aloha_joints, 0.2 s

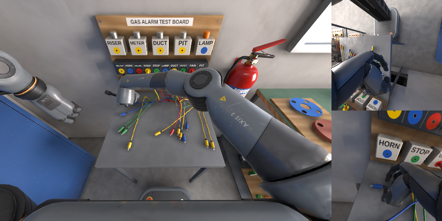R joints 97 1 -100 48 -113 51 -69, 621 232 774, 13 36 -92, 95 -31 2, 7, tips 17 30 107, 25 62 109, 6 44 75, -13 40 67. L joints 76 127 -77 125 -65 68 55, 408 372 954, 62 30 -72, 44 63 64, 6, tips 17 -30 107, 25 -63 109, 6 -44 75, -13 -40 67. Torso joints 530. Base. Head 0 50. Camera 127 1 1281, 65 0 -76, 0 -100 0
[1.319, 2.221, -1.338, 2.181, -1.130, 1.182, 0.966, 0.07, 0.017, -0.030, 0.107, 0.025, -0.063, 0.109, 0.006, -0.044, 0.075, -0.013, -0.040, 0.067, 1.701, 0.012, -1.753, 0.839, -1.980, 0.882, -1.205, 0.07, 0.017, 0.030, 0.107, 0.025, 0.062, 0.109, 0.006, 0.044, 0.075, -0.013, 0.040, 0.067, 0.530, 0.000, 0.000, 0.000, -0.001, 0.869]

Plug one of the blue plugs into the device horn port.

[1.319, 2.220, -1.338, 2.180, -1.130, 1.182, 0.966, 0.07, 0.017, -0.031, 0.107, 0.025, -0.063, 0.109, 0.006, -0.044, 0.076, -0.013, -0.040, 0.067, 1.682, -0.025, -1.765, 0.800, -2.006, 0.873, -1.160, 0.06, 0.017, 0.030, 0.107, 0.025, 0.063, 0.108, 0.006, 0.044, 0.074, -0.013, 0.040, 0.066, 0.530, 0.000, 0.000, 0.000, -0.002, 0.869]
